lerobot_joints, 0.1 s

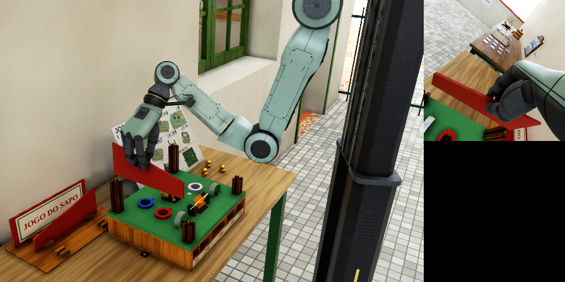R joints 10 9 118 39 -107 -54, 518 57 305, 4 4 -100, 47 88 5, 1, tips 20 43 148, 31 63 150, 8 64 149, -14 51 67. Torso joints 834. Base. Camera 268 1071 857, 5 -91 -42, -100 -7 4
{"j1.pos": 10.2, "j2.pos": 8.6, "j3.pos": 117.7, "j4.pos": 39.5, "j5.pos": -106.8, "j6.pos": -54.0, "grip.pos": 1, "thumb_x.pos": 19.8, "thumb_y.pos": 43.3, "thumb_z.pos": 147.9, "index_x.pos": 31.2, "index_y.pos": 62.7, "index_z.pos": 150.0, "middle_x.pos": 8.1, "middle_y.pos": 63.8, "middle_z.pos": 149.2, "ring_x.pos": -13.6, "ring_y.pos": 51.3, "ring_z.pos": 67.1, "t1.pos": 834.5, "forward.pos": 0.0, "left.pos": 0.0, "turn_left.pos": 0.0}

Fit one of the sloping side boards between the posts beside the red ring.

{"j1.pos": 10.4, "j2.pos": 7.9, "j3.pos": 116.3, "j4.pos": 40.1, "j5.pos": -107.0, "j6.pos": -56.4, "grip.pos": 0, "thumb_x.pos": 21.7, "thumb_y.pos": 59.6, "thumb_z.pos": 142.5, "index_x.pos": 28.7, "index_y.pos": 53.8, "index_z.pos": 146.4, "middle_x.pos": 7.5, "middle_y.pos": 57.4, "middle_z.pos": 145.3, "ring_x.pos": -13.6, "ring_y.pos": 50.9, "ring_z.pos": 67.8, "t1.pos": 834.5, "forward.pos": 0.1, "left.pos": 0.0, "turn_left.pos": 0.0}
